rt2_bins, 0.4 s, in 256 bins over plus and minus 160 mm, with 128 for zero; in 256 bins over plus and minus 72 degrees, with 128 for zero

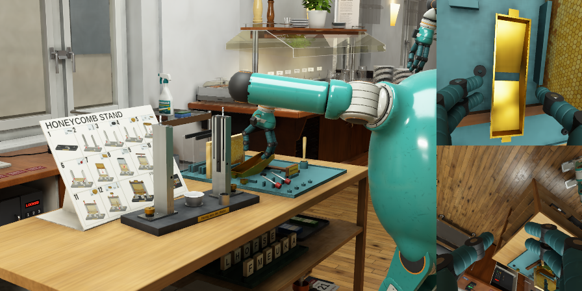R 428 -320 366, 26 15 -95, -90 40 -18, 38, tips 0 -28 145, 12 27 147, -12 27 147. L 498 302 86, 17 15 -97, 86 45 22, 65, tips 0 42 146, 12 -40 146, -12 -40 146. Base. Camera -1176 1235 480, 89 -42 -19, -43 -90 0

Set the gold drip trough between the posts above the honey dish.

0 128 128 128 128 128 128 177 128 128 128 128 128 128 128 128 128 134 133 100 128 128 128 122 128 128 128 128 128 128 128 128 128 128 128 128
